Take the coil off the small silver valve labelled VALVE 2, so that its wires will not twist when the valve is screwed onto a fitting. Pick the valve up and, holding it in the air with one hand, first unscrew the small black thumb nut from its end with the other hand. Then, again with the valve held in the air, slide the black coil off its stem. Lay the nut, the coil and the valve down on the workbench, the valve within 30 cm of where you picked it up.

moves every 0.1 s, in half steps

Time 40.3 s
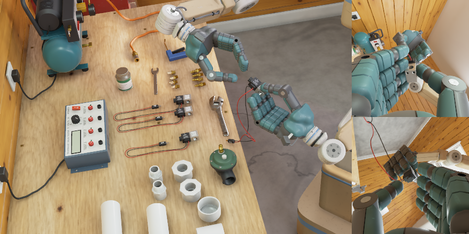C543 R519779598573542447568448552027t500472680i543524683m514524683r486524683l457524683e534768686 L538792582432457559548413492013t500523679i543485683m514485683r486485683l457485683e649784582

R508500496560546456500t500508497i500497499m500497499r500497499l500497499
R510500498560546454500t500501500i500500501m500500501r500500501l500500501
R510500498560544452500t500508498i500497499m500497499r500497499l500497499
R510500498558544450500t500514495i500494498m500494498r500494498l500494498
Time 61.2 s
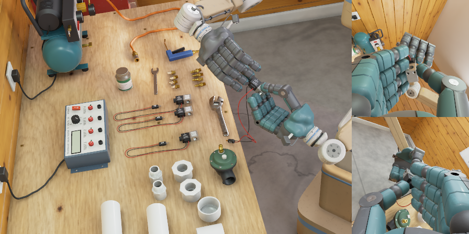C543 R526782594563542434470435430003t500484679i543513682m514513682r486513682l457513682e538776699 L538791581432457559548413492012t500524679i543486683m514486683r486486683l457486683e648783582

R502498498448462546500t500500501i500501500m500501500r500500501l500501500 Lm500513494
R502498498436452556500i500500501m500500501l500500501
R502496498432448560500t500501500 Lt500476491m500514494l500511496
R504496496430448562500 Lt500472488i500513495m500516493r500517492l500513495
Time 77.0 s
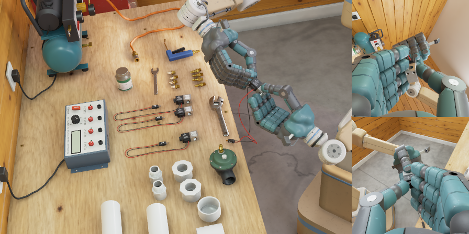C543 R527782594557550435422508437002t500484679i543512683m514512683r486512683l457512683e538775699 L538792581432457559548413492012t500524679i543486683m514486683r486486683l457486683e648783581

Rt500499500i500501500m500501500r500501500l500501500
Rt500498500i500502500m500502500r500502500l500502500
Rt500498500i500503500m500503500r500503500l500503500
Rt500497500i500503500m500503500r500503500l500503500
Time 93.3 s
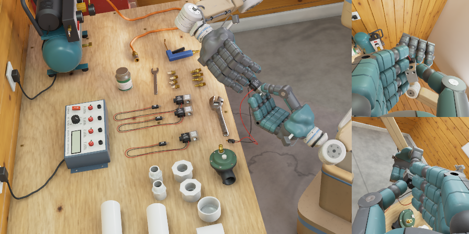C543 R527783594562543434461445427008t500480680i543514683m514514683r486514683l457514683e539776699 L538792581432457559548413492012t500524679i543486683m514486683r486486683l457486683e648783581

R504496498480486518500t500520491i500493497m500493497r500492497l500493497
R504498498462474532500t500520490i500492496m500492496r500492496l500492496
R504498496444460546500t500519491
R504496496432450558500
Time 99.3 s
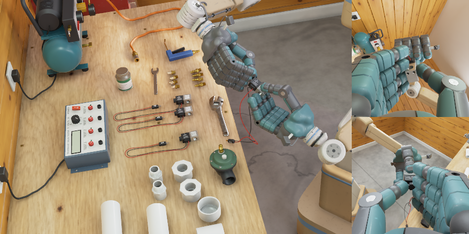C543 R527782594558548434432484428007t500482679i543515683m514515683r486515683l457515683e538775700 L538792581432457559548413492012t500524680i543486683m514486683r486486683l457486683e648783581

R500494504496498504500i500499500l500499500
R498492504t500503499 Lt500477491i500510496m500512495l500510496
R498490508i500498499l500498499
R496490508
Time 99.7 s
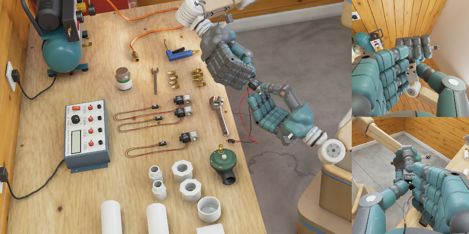C543 R525781595558548434433482428006t500483679i543515683m514515683r486515683l457515683e538774701 L538792582432457559548413492012t500524680i543486683m514486683r486486683l457486683e648783582

R496492508500498500500
R498492506
R500492504
hold
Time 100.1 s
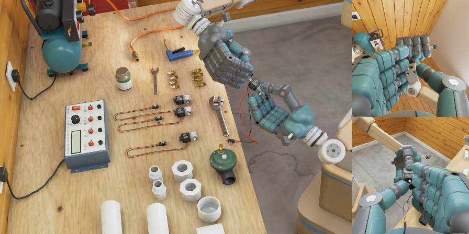C543 R524780596559547435434482427006t500483679i543515683m514515683r486515683l457515683e537773701 L538792581432457559548413492012t500524680i543486683m514486683r486486683l457486683e648783581

hold
hold
R498492506508508494500
R490488512518514486500
R484488522528520480500
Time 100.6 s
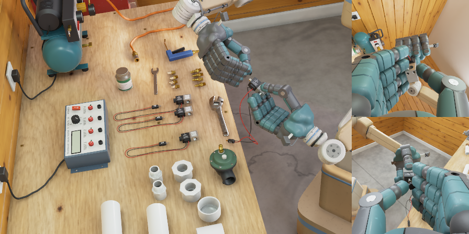C543 R523779597558549435429490430006t500483679i543515683m514515683r486515683l457515683e536772702 L538792581432457559548413492012t500524680i543486683m514486683r486486683l457486683e648783581

R478498530534522482500t500503499r500498499
R476528544534518498500t500504499m500498499
R476556554532514514500r500497499
R474572564530508524500r500498500
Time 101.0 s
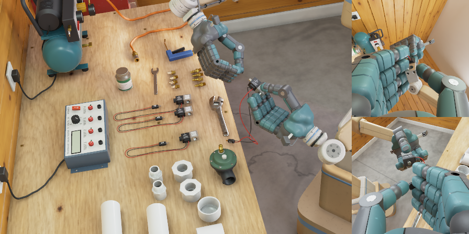C543 R517786606550563440420508441005t500484679i543514683m514514683r486514683l457514683e535768707 L538792581432457559548413492012t500524680i543486683m514486683r486486683l457486683e648783581

R472576570530506528500
R470574574532506528500
R466570576532506528500t500504499i500498500l500498500
R464568576532508524500
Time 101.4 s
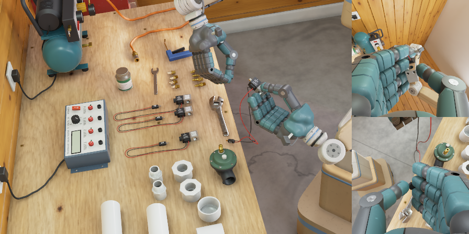C543 R509803622533583456416505447005t500484679i543514683m514514683r486514683l457514683e537769715 L538792582432457559548413492012t500524680i543486683m514486683r486486683l457486683e648783581

R464570578532510520500r500497499
R464568580532512518500
R464564582532514518500
R466558584532514518500
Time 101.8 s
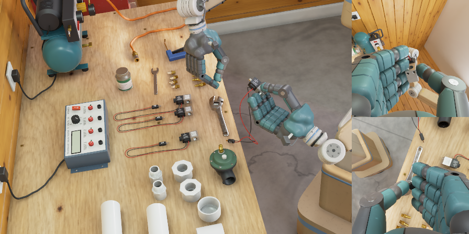C543 R499819639517595475411504456004t500484679i543514683m514514683r486514683l457514683e540770721 L538792582432457559548413492012t500524680i543486683m514486683r486486683l457486683e648783581

R468556588532514518500
R468556590530512520500
R472558584528510518500
R484568558520508512500
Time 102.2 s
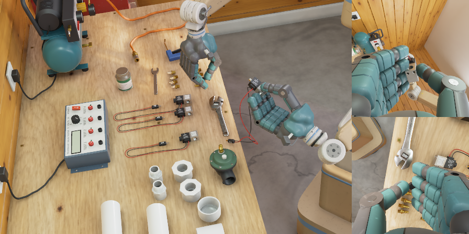C543 R491832659503600495406501465004t500484679i543514683m514514683r486514683l457514683e544773725 L538792582432457559548413492012t500524680i543486683m514486683r486486683l457486683e648783581

R494580528510504506500
R502576506
R506562500
R506544498500500502500
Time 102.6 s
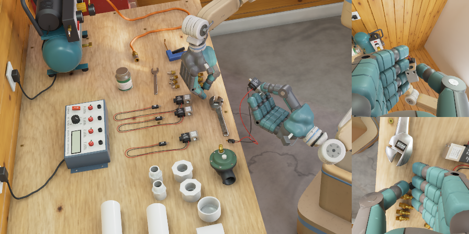C543 R490849663501600500406501466004t500484679i543514683m514514683r486514683l457514683e549782722 L538792581432457559548413492012t500524680i543486683m514486683r486486683l457486683e648783581

R506530500
R506512500
Rt500503499m500499500r500499500
Rm500498500r500498500
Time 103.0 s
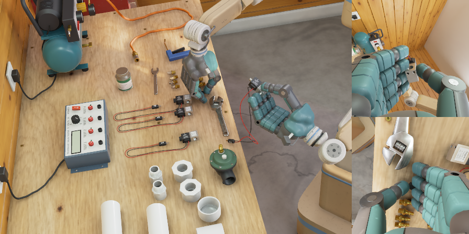C543 R490853663500600500406500466004t500484679i543514683m514514683r486514683l457514683e551784721 L538791582432457559548413492012t500524680i543486683m514486683r486486683l457486683e648783581

Rt500504498
Rt500503499
Rt500501500i500499500m500499500r500499500l500499500
Rt500499500i500501500m500501500r500501500l500501500
Ri500502500m500502500r500502500l500502500
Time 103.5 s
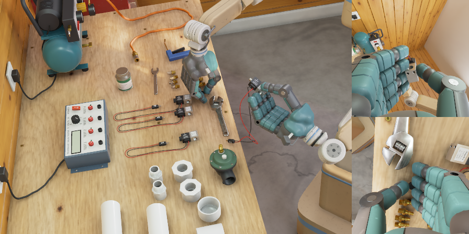C543 R490853662499600500406499466004t500484679i543514683m514514683r486514683l457514683e551784721 L538791582432457559548413492012t500524680i543486683m514486683r486486683l457486683e648783581

Rt500498500i500503500m500503500r500503500l500503500
Rt500497500i500504500m500504500r500504500l500504500
Rt500493500i500508500m500508500r500508500l500508500
Rt500484501i500515500m500515500r500515500l500515500
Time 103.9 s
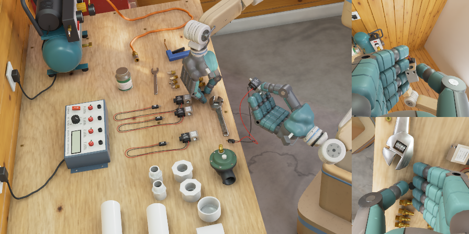C543 R490853662500600500406500466009t500482679i543517683m514517683r486517683l457517683e551784721 L538791582432457559548413492012t500524680i543486683m514486683r486486683l457486683e648783581

Rt500482502i500515501m500515501r500515501l500515501
Rt500482502i500513501m500513501r500513501l500513501
R504502502t500485502i500508501m500508501r500508501l500508501
Rt500488501i500502500
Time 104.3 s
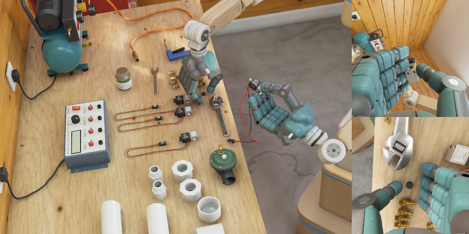C543 R490853662500600500406500466038t500469680i543532683m514532683r486532683l457532683e551784721 L538791582432457559548413492012t500524680i543486683m514486683r486486683l457486683e648783581

Rt500499500m500501500r500501500l500501500 L508492504
Rt500506500i500497500m500497500r500497500l500497500
Rt500510498i500496499m500496499r500496499l500496499
hold
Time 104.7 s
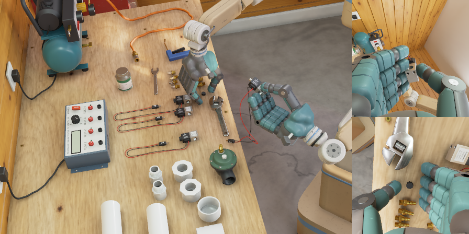C543 R490853662500600500406500466037t500469679i543531683m514531683r486531683l457531683e551784721 L538791582432457559548413492012t500524680i543486683m514486683r486486683l457486683e648782581

Rt500507499
Ri500498500m500498500r500498500l500498500
hold
Rt500502500
Ri500498500m500498500r500498500l500498500
R506498502
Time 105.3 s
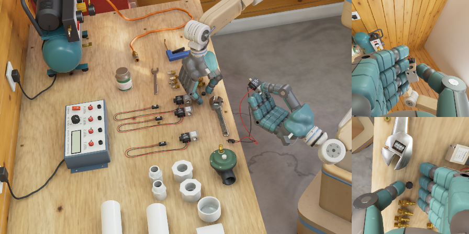C543 R490853662499600500406499466028t500475678i543529683m514529683r486529683l457529683e551784721 L538791582432457559548413492012t500524680i543486683m514486683r486486683l457486683e648783581

R506482502
R504460500 L508492504
R502432498t500493502i500500501m500500501r500500501l500500501
R506416494498502498500
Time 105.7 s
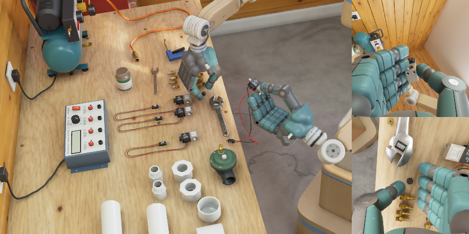C543 R490845662499600500406499466027t500475679i543527683m514527683r486527683l457527683e549780723 L538792582432457559548413492012t500524680i543486683m514486683r486486683l457486683e648782581

R516416472492512490500
R526422448484524482500
R534430428480532476500
R540438418478534472500
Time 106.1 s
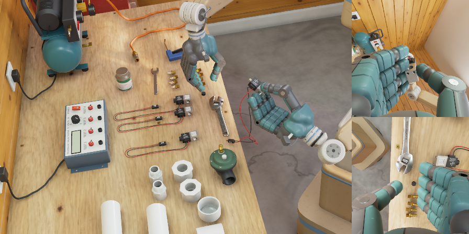C543 R495829652510599489402508481032t500470680i543528684m514528684r486528684l457528684e543773722 L538792581432457559548413492012t500524680i543486683m514486683r486486683l457486683e648782581

R542438418480534468500
R542434422482532466500
R542428426482532466500
R542426428484530464500
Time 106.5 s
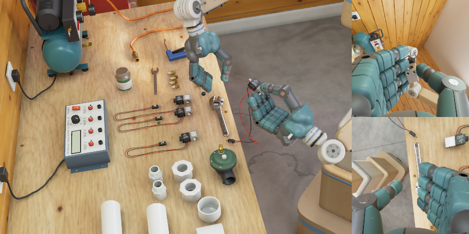C543 R504816634528592472405530503032t500469680i543528684m514528684r486528684l457528684e539771716 L538792581432457559548413492012t500524680i543486683m514486683r486486683l457486683e648782581

R538428426486530462500
R534430422488532458500
R532430424490530456500
R532426426492526454500
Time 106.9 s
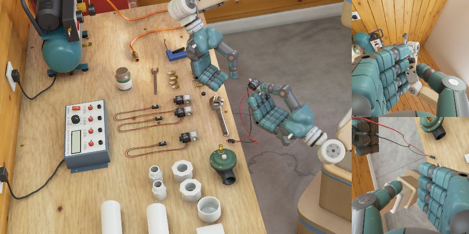C543 R511800618546577456421558520032t500469680i543528684m514528684r486528684l457528684e536770707 L538792581432457559548413492012t500524680i543486683m514486683r486486683l457486683e648782581

R534422430494524454500
R534422434496520454500
R538426436498516456500
R544438436500514460500
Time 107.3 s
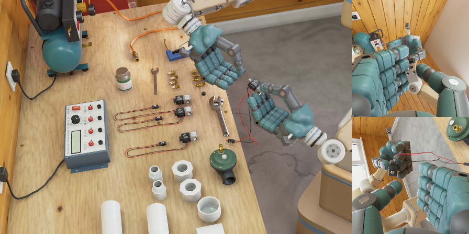C543 R518784602562557446450582529032t500469680i543528684m514528684r486528684l457528684e534769695 L538792581432457559548413492012t500524680i543486683m514486683r486486683l457486683e648783581

R550476442500508476500
R554512450498504490500
R548524464
R534518476
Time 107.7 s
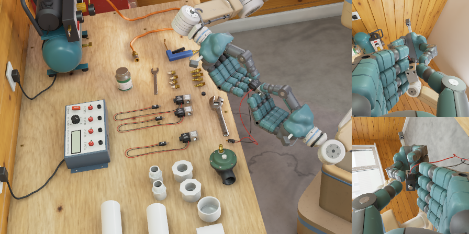C543 R529784591566549443462587531032t500469680i543527684m514527684r486527684l457527684e538775689 L538792581432457559548413492012t500524680i543486683m514486683r486486683l457486683e648783581

R518508488 Lm500511496r500515493
hold
hold
hold
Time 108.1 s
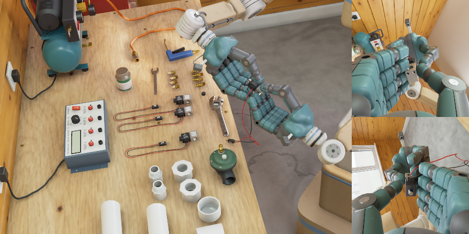C543 R530785589566549443462587531032t500469680i543527684m514527684r486527684l457527684e539777688 L538792581432457559548413492012t500524680i543486683m514486683r486486683l457486683e648782581

hold
Rt500502500i500497500m500497500r500497500l500497500
Rt500505500i500495500m500495500r500495500l500495500
Ri500495500m500495500r500495500l500495500
Rt500504500i500495500m500495500r500495500l500495500
